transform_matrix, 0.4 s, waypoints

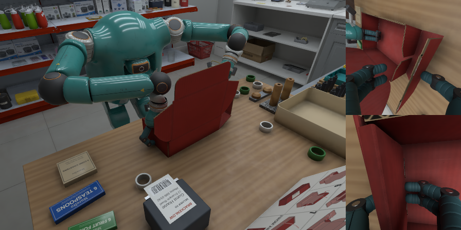R 512 -149 802, 2 -15 -99, -2 99 -15, 5, tips 0 -13 127, 12 10 128, -12 10 128. L 507 138 899, 21 -63 -75, -23 71 -66, 61, tips 0 40 137, 12 -38 139, -12 -38 138. Base. Camera 1023 -424 1335, -67 47 -58, 58 82 -2
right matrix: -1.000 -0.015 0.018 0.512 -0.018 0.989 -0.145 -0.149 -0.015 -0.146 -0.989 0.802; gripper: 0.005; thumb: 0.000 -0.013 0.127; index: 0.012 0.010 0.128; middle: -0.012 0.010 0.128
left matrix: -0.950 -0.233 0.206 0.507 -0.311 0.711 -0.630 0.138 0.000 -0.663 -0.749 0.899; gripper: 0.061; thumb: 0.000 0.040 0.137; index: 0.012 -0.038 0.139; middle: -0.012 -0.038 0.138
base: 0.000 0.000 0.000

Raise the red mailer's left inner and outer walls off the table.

right matrix: -1.000 -0.015 0.009 0.512 -0.017 0.987 -0.161 -0.150 -0.007 -0.161 -0.987 0.789; gripper: 0.000; thumb: 0.000 -0.003 0.124; index: 0.012 0.005 0.127; middle: -0.012 0.004 0.126
left matrix: -0.971 -0.194 0.141 0.507 -0.239 0.770 -0.591 0.076 0.006 -0.608 -0.794 0.923; gripper: 0.058; thumb: 0.000 0.038 0.138; index: 0.012 -0.038 0.138
